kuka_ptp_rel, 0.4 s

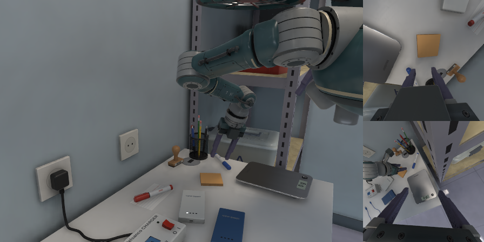R joints 75 36 -61 119 -98 89 59, 326 -38 293, 18 38 -90, 37 -88 -30, 80. L joints 68 47 -101 106 -134 73 68, 360 229 76, 29 19 -94, 2 98 21, 42. Torso joints 592. Camera -449 452 434, 96 -10 -28, -10 -99 2

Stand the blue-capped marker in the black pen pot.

R: PTP_REL {A1 -0.31, A2 0.08, A3 -0.17, A4 0.07, A5 -0.33, A6 -0.24, A7 -0.10}
L: PTP_REL {A1 -4.03, A2 -3.48, A3 2.15, A4 -2.24, A5 -8.03, A6 -6.33, A7 15.29}
SET_torso({t1 2.1})
